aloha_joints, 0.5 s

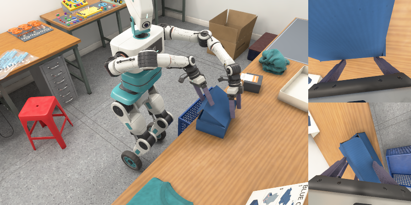R joints 120 11 -121 104 -99 61 40, 523 -23 150, 52 -1 -86, -71 56 -43, 106. L joints 94 8 -110 47 -75 59 39, 679 54 77, 28 -19 -94, -1 98 -20, 110. Torso joints 314. Base. Camera 873 -993 1058, -45 59 -67, 83 56 -6
[1.638, 0.135, -1.921, 0.816, -1.303, 1.026, 0.684, 0.86, 2.099, 0.190, -2.106, 1.823, -1.731, 1.061, 0.702, 0.83, 0.314, 0.000, 0.000, 0.000]

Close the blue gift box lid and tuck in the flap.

[1.635, 0.141, -1.913, 0.829, -1.292, 1.039, 0.646, 0.86, 2.046, 0.193, -2.109, 1.734, -1.704, 1.028, 0.605, 0.82, 0.314, 0.000, 0.000, 0.000]
